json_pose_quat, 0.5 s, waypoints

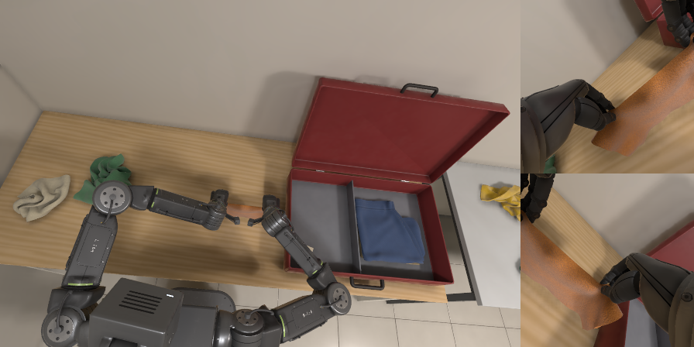R 499 -265 945, 9 1 -100, 99 5 9, 0, tips 11 38 102, 17 48 106, 2 47 105, -10 41 102, -23 43 92. L 499 -101 943, 8 -1 -100, -100 4 -8, 0, tips 14 -35 103, 18 -47 106, 3 -45 105, -11 -39 102, -23 -41 92. Base. Camera 125 -152 1965, 45 -7 -89, 7 -99 12
{"right": {"position": [0.499, -0.265, 0.945], "rotation": [0.030, 0.687, 0.725, 0.032], "gripper": 0.000, "thumb": [0.011, 0.038, 0.102], "index": [0.017, 0.048, 0.106], "middle": [0.002, 0.047, 0.105], "ring": [-0.010, 0.041, 0.102], "little": [-0.023, 0.043, 0.092]}, "left": {"position": [0.499, -0.101, 0.943], "rotation": [0.028, -0.691, 0.722, -0.030], "gripper": 0.000, "thumb": [0.014, -0.035, 0.103], "index": [0.018, -0.047, 0.106], "middle": [0.003, -0.045, 0.105], "ring": [-0.011, -0.039, 0.102], "little": [-0.023, -0.041, 0.092]}, "base": [0.000, 0.000, 0.000]}

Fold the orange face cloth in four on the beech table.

{"right": {"position": [0.497, -0.265, 0.947], "rotation": [0.028, 0.686, 0.726, 0.034], "thumb": [0.016, 0.062, 0.088], "index": [0.016, 0.030, 0.097], "middle": [0.004, 0.038, 0.100], "ring": [-0.010, 0.042, 0.102], "little": [-0.024, 0.043, 0.092]}, "left": {"position": [0.498, -0.100, 0.946], "rotation": [0.028, -0.690, 0.722, -0.028], "thumb": [0.017, -0.062, 0.088], "index": [0.016, -0.027, 0.097], "middle": [0.004, -0.036, 0.100], "ring": [-0.011, -0.040, 0.102], "little": [-0.023, -0.040, 0.092]}}
